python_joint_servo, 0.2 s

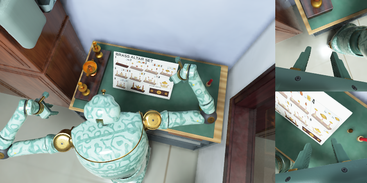R joints 127 105 -64 125 -119 137 -47, 350 -441 289, 32 13 -94, 38 -92 0, 47. L joints 135 90 -73 140 -96 123 -45, 331 298 268, 14 -26 -95, -88 -48 0, 47. Torso joints 158. Base. Camera -107 -131 1444, 34 -6 -94, -23 -97 -2
right.servo_j([2.211, 1.825, -1.119, 2.188, -2.077, 2.393, -0.819])
right.gripper.move(0.047)
left.servo_j([2.350, 1.575, -1.271, 2.443, -1.667, 2.147, -0.785])
left.gripper.move(0.047)
torso.move(0.158)
base.move(0.000, 0.000, 0.000)

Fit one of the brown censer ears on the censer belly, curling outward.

right.servo_j([2.236, 1.898, -1.254, 2.107, -2.051, 2.280, -1.014])
left.servo_j([2.348, 1.576, -1.274, 2.444, -1.668, 2.143, -0.784])
torso.move(0.159)
